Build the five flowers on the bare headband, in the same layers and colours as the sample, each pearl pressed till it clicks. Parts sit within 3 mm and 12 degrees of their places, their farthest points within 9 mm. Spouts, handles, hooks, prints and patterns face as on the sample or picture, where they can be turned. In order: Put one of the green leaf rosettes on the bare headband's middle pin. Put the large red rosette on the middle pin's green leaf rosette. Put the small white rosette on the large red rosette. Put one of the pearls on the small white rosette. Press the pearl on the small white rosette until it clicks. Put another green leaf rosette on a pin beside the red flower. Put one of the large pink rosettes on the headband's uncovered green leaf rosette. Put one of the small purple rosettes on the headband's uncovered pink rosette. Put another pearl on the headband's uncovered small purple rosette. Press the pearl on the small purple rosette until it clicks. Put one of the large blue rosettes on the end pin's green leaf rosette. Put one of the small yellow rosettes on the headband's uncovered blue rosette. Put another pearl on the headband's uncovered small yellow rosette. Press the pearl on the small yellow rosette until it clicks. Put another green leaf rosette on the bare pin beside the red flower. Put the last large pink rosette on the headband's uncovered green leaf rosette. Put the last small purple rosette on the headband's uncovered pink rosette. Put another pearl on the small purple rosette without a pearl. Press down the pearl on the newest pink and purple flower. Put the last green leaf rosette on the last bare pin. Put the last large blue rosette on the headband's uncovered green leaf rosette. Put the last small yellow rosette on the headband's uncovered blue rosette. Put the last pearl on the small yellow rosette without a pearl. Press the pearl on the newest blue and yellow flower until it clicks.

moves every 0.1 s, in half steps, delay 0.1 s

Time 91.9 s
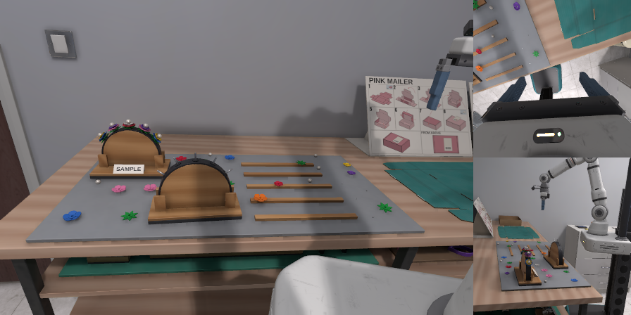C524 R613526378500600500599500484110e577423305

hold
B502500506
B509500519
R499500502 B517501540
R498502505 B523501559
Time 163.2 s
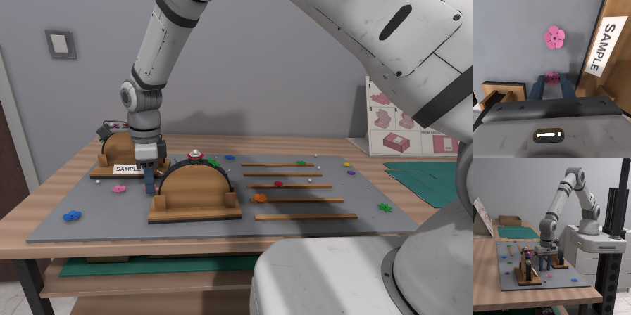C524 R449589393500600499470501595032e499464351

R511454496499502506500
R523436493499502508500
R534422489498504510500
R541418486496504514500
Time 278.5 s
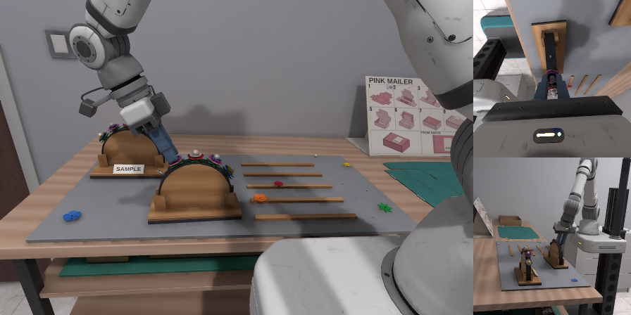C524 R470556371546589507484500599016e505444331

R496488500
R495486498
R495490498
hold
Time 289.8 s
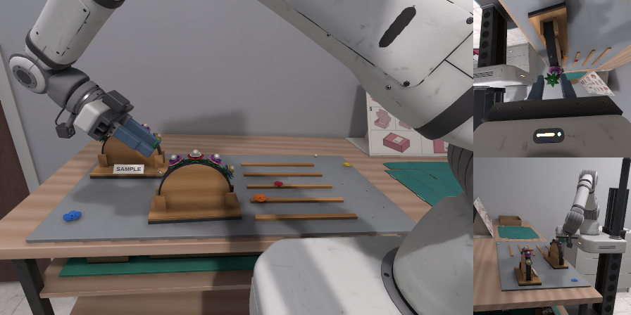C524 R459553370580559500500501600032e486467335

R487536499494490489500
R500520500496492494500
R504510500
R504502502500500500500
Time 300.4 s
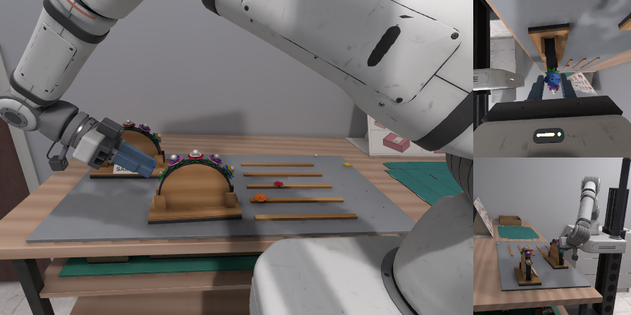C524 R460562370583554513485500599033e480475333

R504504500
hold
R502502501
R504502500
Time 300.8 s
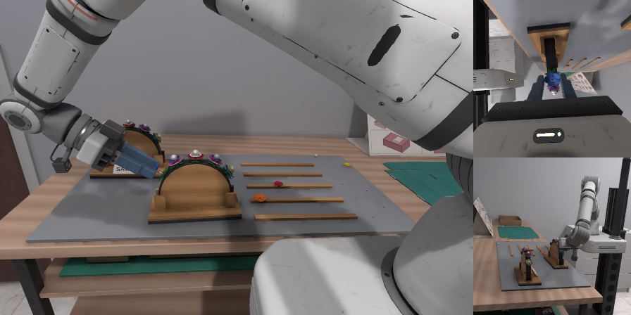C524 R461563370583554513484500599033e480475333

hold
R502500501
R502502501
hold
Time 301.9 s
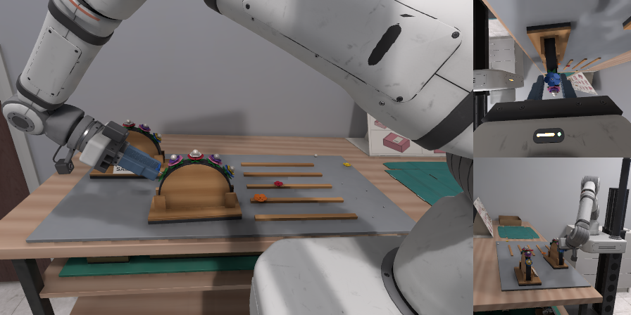C524 R462564370583554513484500599033e480475333

R506504501
R506504501
R506504501
hold
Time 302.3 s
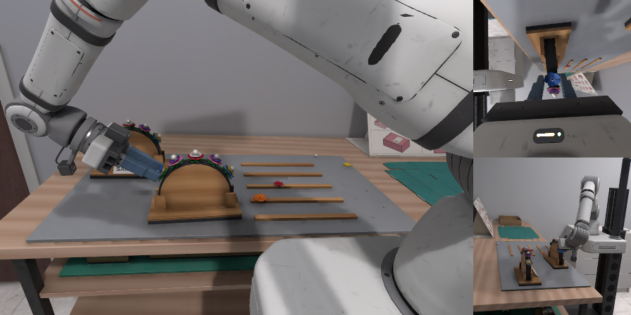C524 R463564370583554513484500599033e481475334

hold
hold
R500500500500500500506
hold
hold
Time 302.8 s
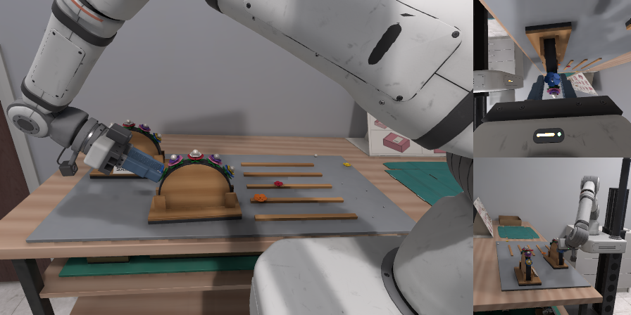C524 R463565370583554513484500599033e481475334

hold
hold
hold
R488492497500500500495
R477482496
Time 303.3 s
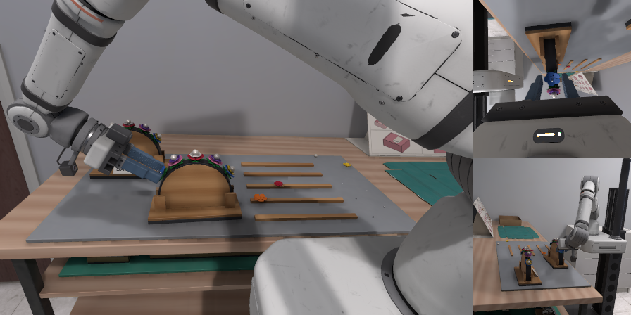C524 R463565370583554513484500599039e481475334

R474470499500500504500
R481458507499500508500
R510448522499500513500
R543444537499500513500
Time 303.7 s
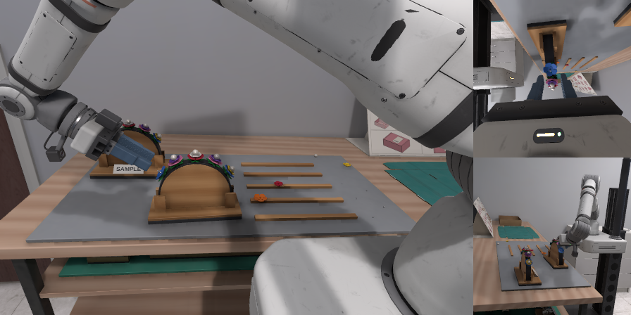C524 R459557371581557513484500599034e481473333

R569448546499500513500
R581458549498500514500
R585468551498500514500
R587474550498500514500
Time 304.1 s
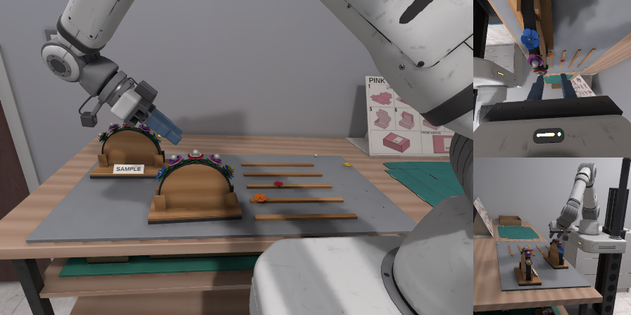C524 R474547381574566512484500599034e494457336

R588480548498500514500
R590484549497500516500
R590488549497500516500
R590492549497500516500
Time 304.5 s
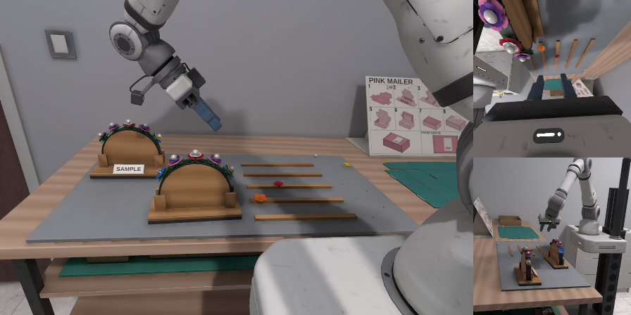C524 R493543392566574510485500599034e510444339

R591496547497500516500
R592500548499500517500
R592504548499502517500
R591506547498500519500
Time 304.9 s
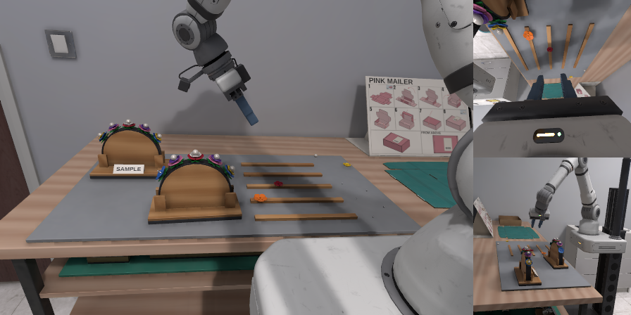C524 R514543403556583508485500599034e525437341

R591510547498500519500
R591512545497500516500
R591516547497500516500
R591520545499500517500
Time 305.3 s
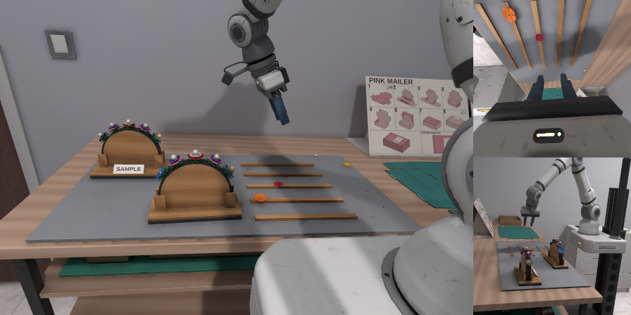C524 R534546413544590506485501599034e538434345

R590524545499500517500
R588526544498500519500
R587530546497500516500
R588532544497500516500
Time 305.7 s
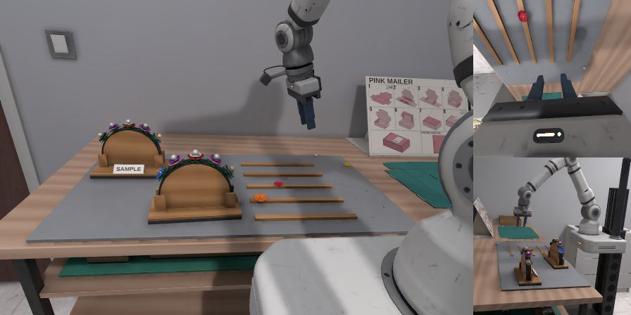C524 R553551423531595504486500599034e550435351

R586538543499500517500
R586540543500500515500
R584544542498500514500
R581550539498500514500
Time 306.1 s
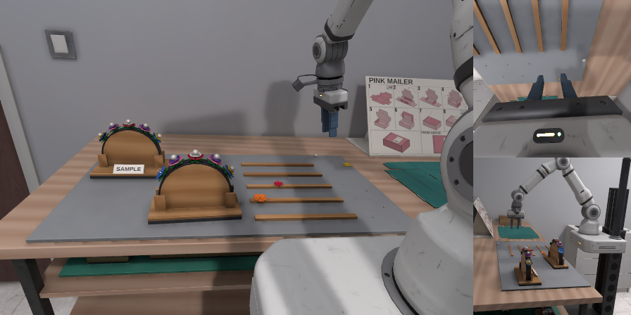C524 R572560433519598502486501599034e561440360

R578556537498502514500
R572560535499502513500
R563564530499500513500
R550564525500500511500
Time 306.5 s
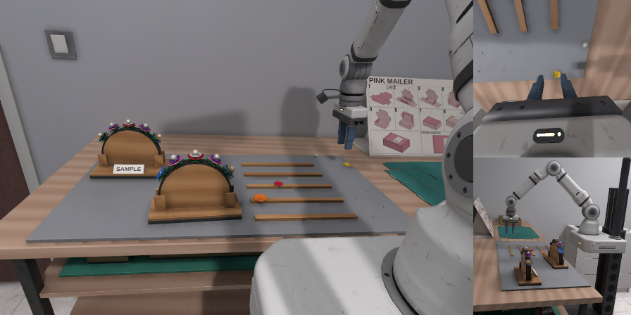C524 R589573441508600500486501599034e573450371

R530554516500500511500
R515538507500500509500
R505520502500500504500
hold
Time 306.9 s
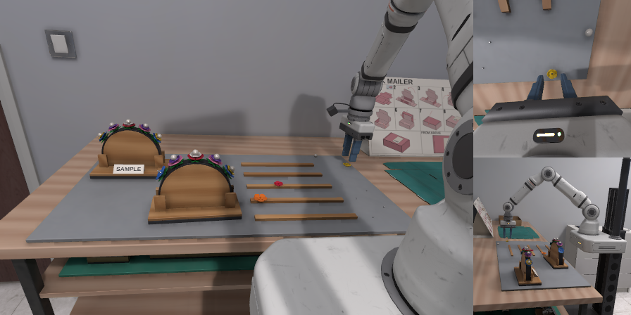C524 R595583444500600499487501599034e580460378

hold
hold
hold
R500506500
R498514499
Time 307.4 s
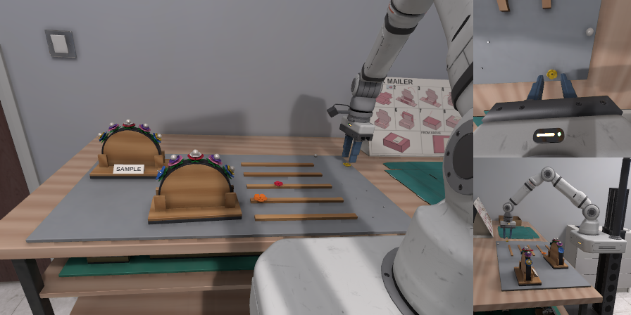C524 R595583444500600499486501599034e580461378

R498520499
R501522498
R500516500
R500510500
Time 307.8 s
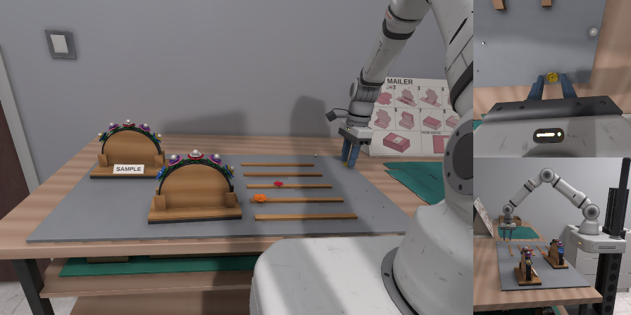C524 R594587444500600499486501599034e580463380

hold
hold
hold
R500500500500500500489
hold
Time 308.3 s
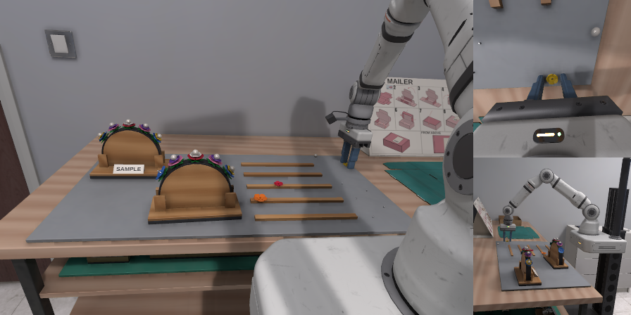C524 R594589444500600499486501599034e581464380

hold
hold
hold
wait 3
R501486498
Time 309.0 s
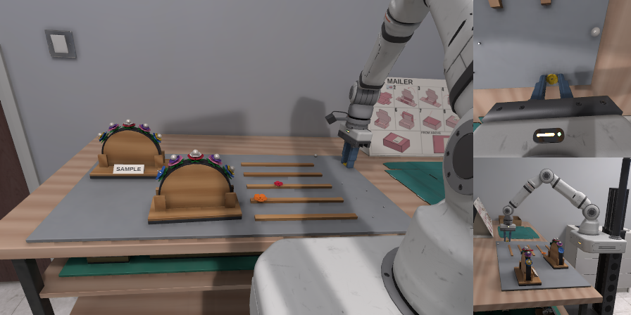C524 R594589444500600499486501599024e581464380

R495470496501500498500
R473458486502500495500
R448452474502500490500
R428446465501500487500
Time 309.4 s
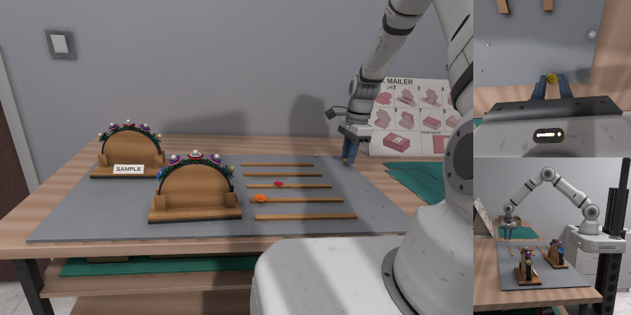C524 R592584442502600500486500599024e578459377

R419446461501498487500
R415450460501498487500
R414454457502500486500
R414456457502500486500
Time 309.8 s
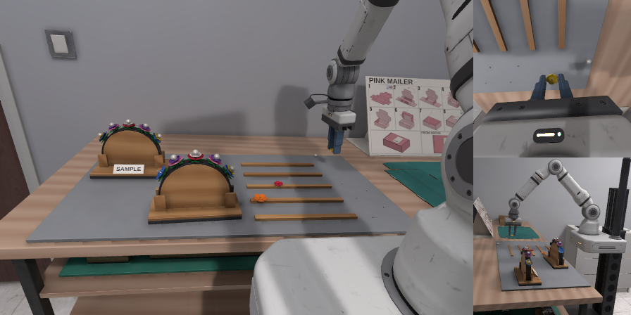C524 R575572434512599502485500599024e566447368

R412458456502500486500
R412460456503500484500
R410462455501500483500
R409464455501500483500
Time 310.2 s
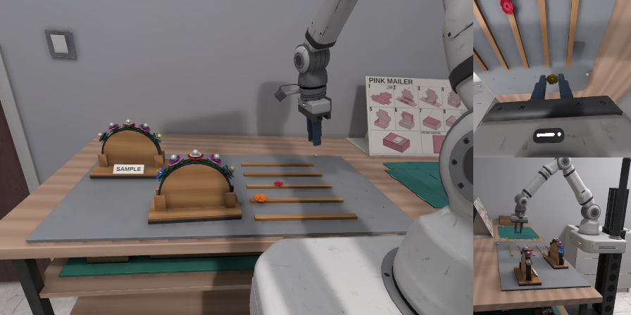C524 R556563425524597504485499599024e553439358

R410468455501500483500
R409470455504500482500
R409472455504500482500
R407474454501500483500
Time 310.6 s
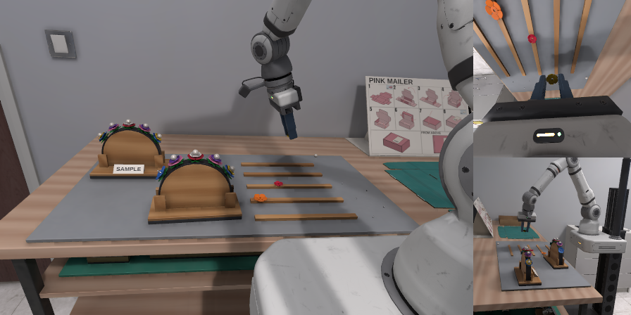C524 R536556415537593506485499599024e541436350

R407476454501500483500
R407480454502498481500
R408482452502498481500
R408484452504500482500
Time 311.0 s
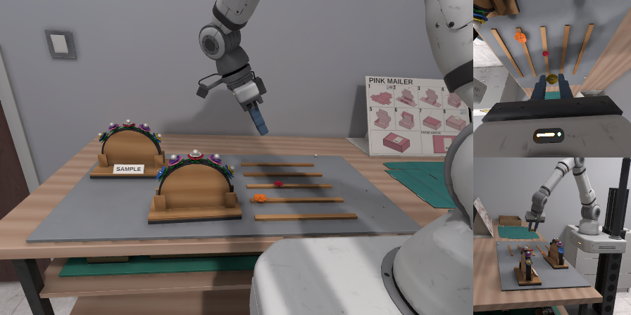C524 R516550405550586509484499599024e528437344

R408486452504500482500
R406490451501500483500
R406494451501500483500
R408496452503500484500
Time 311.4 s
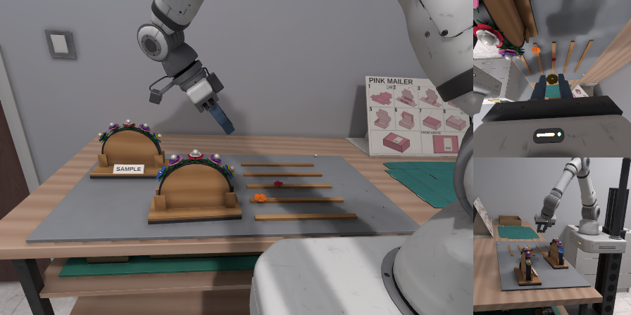C524 R495547394561578511484499599024e514442340

R407500449503500484500
R407504449503500484500
R408508450503500484500
R411516449502500486500
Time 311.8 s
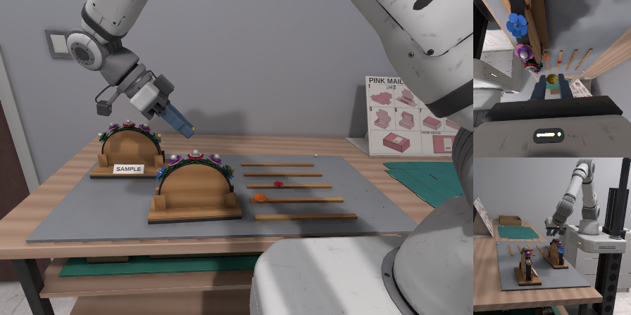C524 R474547383571569513483499599024e498453336

R414524448502500486500
R429534453501500487500
R450542460501500487500
R481538478501500487500
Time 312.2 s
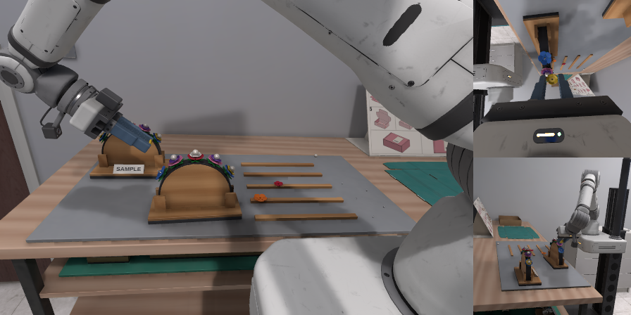C524 R456552372578561514483499599024e484468332

R506530492502498490500
R513518499
R511508500
hold
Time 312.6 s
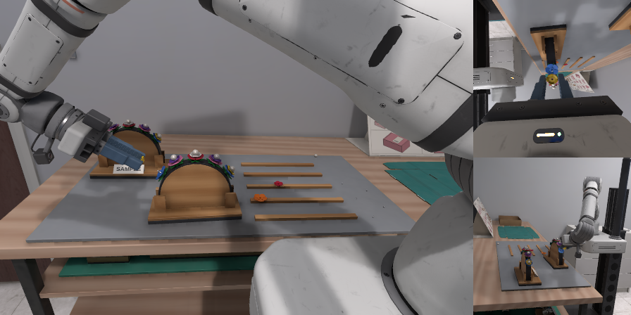C524 R455558369582555516482499598024e479476331

hold
hold
R510508502499502502500
R520514505498502504500
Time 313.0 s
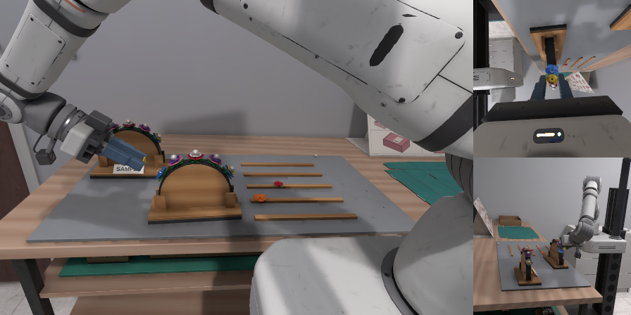C524 R455559369582555515482499598024e479475331

R523514504498500505500
R519512502499500506500
R513508501
R508506501
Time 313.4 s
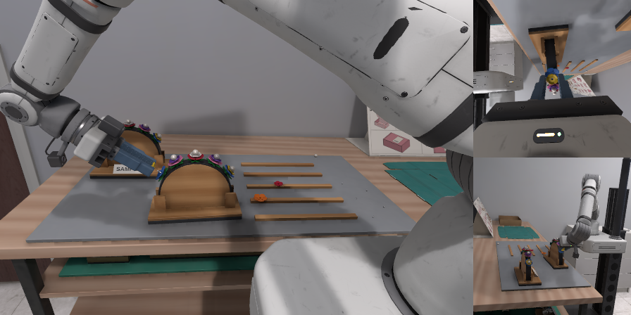C524 R460562370580558514483499599024e481472332

R504504502
R504502502
R504502502
R503502499
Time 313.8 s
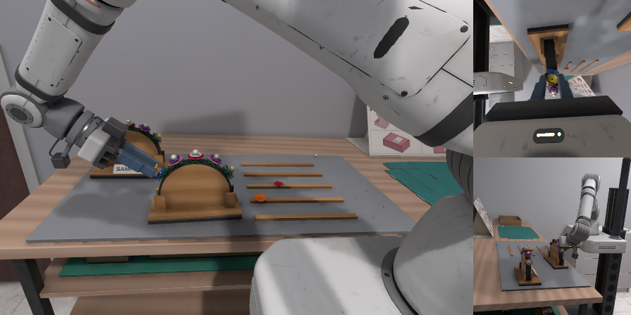C524 R461563370580558514483499599024e482472332

R503502499
hold
R502500501
R502502501
hold
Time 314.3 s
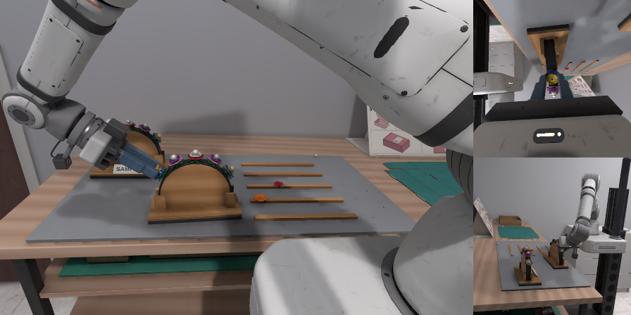C524 R461563370580558514483499599024e482472333

R502500501
hold
hold
R503500499
R503502499
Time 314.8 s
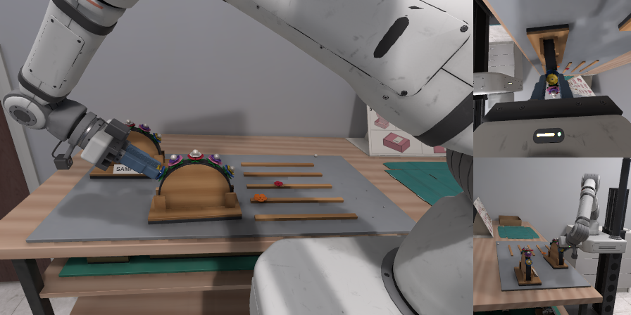C524 R462564370580558514483499599024e482472333

R504504500
hold
hold
R502500501
hold
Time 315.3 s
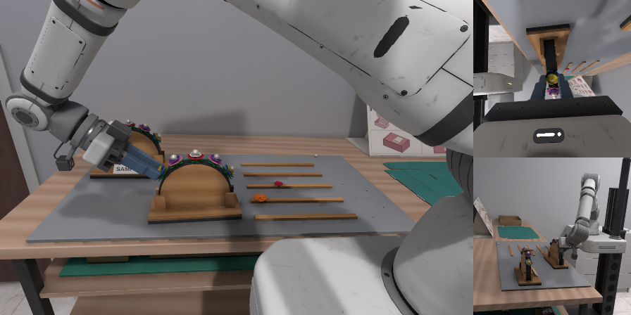C524 R462564370580558514483499599024e482471333

hold
hold
R500500500500500500505
hold
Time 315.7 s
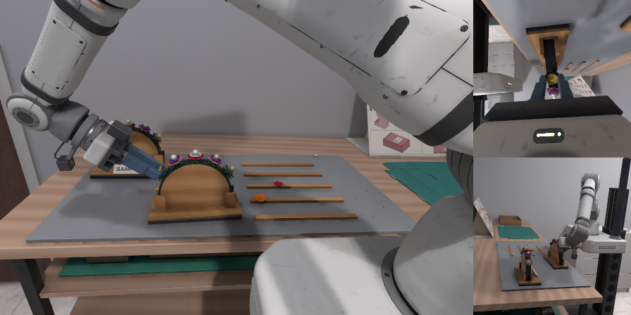C524 R463564370580558514483499599024e482471333

hold
hold
hold
hold
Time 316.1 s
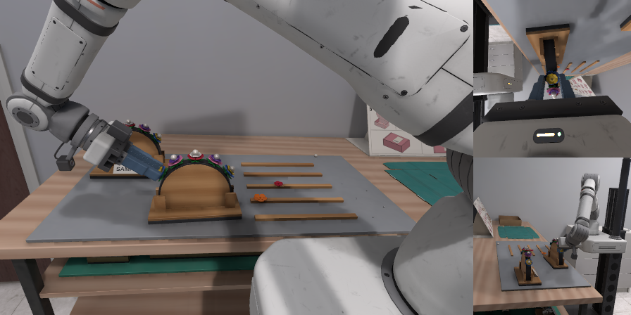C524 R463564370580558514483499599029e482471333

R490490498499500502492
R479482497
R478474505499500506500
R489472519498500510500
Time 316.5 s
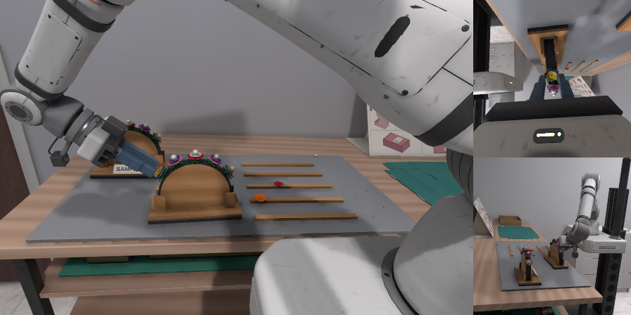C524 R460562370579559514483499599022e482471332

R523478541499500513500
R554488559499500513500
R570498569498502514500
R575504567497502516500
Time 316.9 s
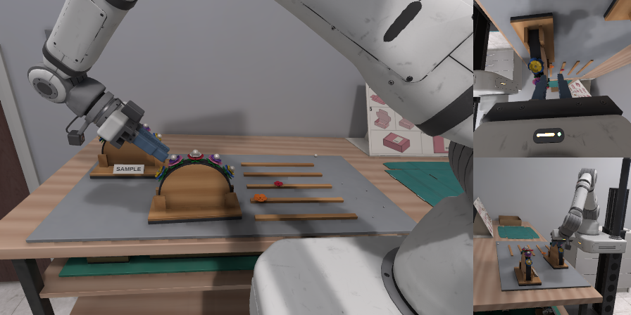C524 R466558380573567513483499599021e488465336

R579508564497500516500
R581510565497500516500
R581512563497502516500
R580514562499502517500
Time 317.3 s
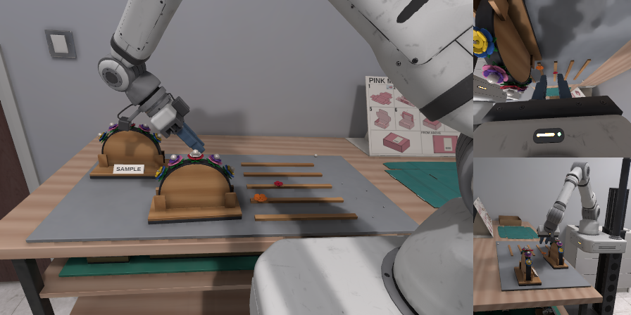C524 R484560395564576510485500599021e500456344

R580514562499500517500
R580514560498500519500
R580514560498502519500
R580516560498502519500
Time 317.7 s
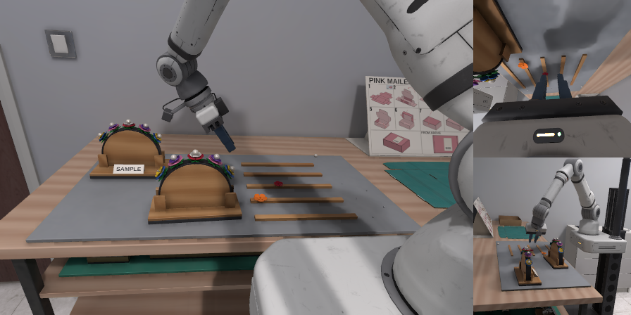C524 R501564408553584508486499599021e513450351

R581516558498500519500
R581516558498500519500
R583516559498502519500
R582518561498502519500
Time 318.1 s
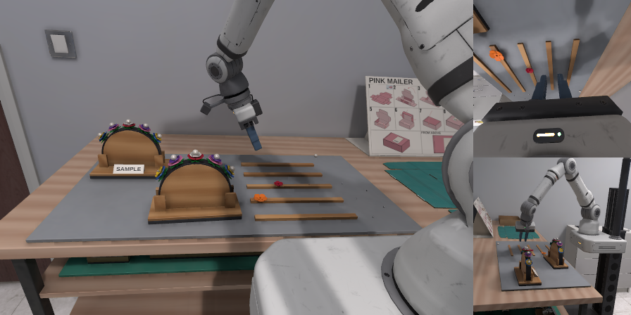C524 R519567421541591506487499599021e526448359

R581520558498500519500
R581520558498500519500
R581520558496502518500
R581520558497502516500
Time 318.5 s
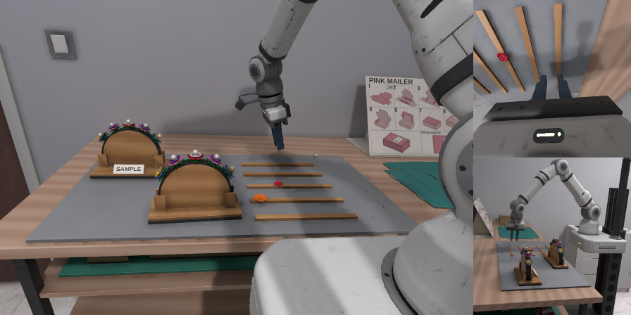C524 R537572434527596503488500599021e540450367

R582520556499500517500
R582522556499500517500
R582524556500502515500
R580524556498502514500
